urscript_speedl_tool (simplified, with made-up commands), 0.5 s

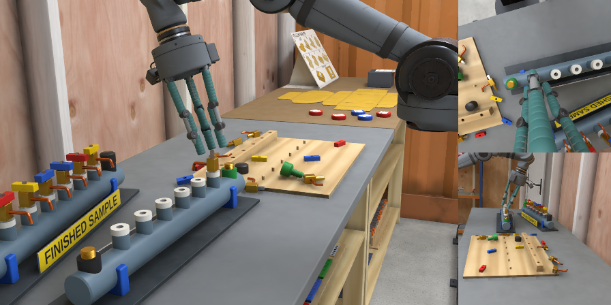R -42 250 975, 29 94 -16, 5 -18 -98, 33. Base. Camera 397, -1 27 96, 100 2 0

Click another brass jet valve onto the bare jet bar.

speedl(in_tool([-0.036, -0.094, -0.048, -0.18, -0.57, -0.18]), a=5)
rq_move(188)
set_base([0.000, 0.000, 0.000])
